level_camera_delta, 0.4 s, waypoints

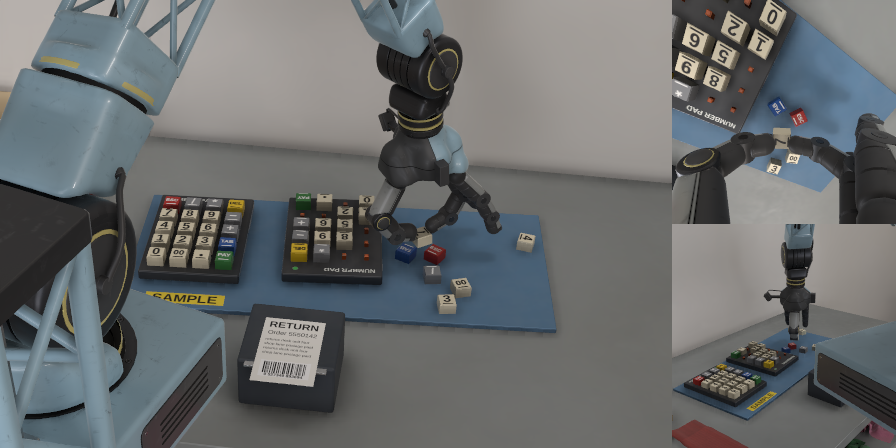R 147 925 1277, 9 100 4, 90 -10 42, 15, tips 0 -23 159, 30 104 173, 0 15 160, -30 97 175. Camera 998, 2 58 81, 100 -3 0

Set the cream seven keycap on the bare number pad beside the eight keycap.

R447502518500413501486t500509495i500505497m500486492r500498501
